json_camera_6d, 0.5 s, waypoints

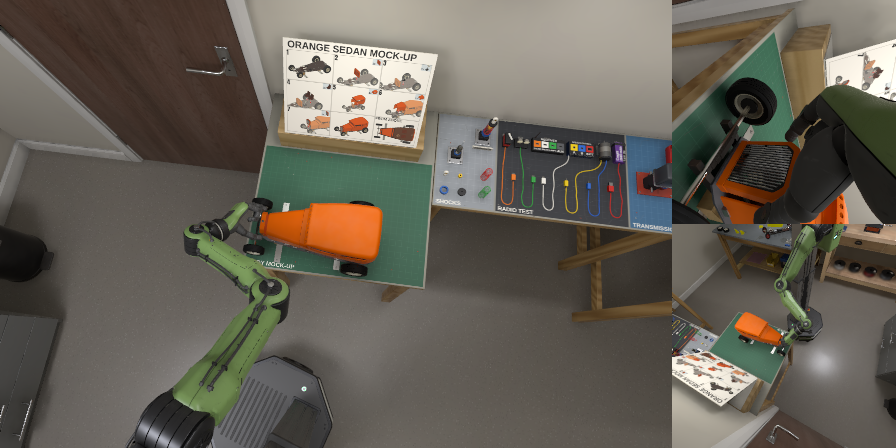R -228 -4 1309, 71 26 65, 12 -96 26, 51, tips 15 2 124, 15 92 125, 6 44 74, -10 40 66. Base. Camera 2220, 0 -26 -97
{"arm": {"position": [-0.228, -0.004, 1.309], "rotation": [-0.695, 0.106, 0.711, 0.117, -0.959, 0.257], "gripper": 0.051, "thumb": [0.015, 0.002, 0.124], "index": [0.015, 0.092, 0.125], "middle": [0.006, 0.044, 0.074], "ring": [-0.010, 0.040, 0.066]}, "base": [0.000, 0.000, 0.000]}

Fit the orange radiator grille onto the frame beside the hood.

{"arm": {"position": [-0.253, -0.029, 1.227], "rotation": [-0.640, 0.088, 0.763, 0.107, -0.973, 0.202], "gripper": 0.051, "thumb": [0.015, 0.001, 0.124], "index": [0.015, 0.092, 0.125], "middle": [0.006, 0.044, 0.074], "ring": [-0.010, 0.040, 0.066]}, "base": [0.000, 0.000, 0.000]}
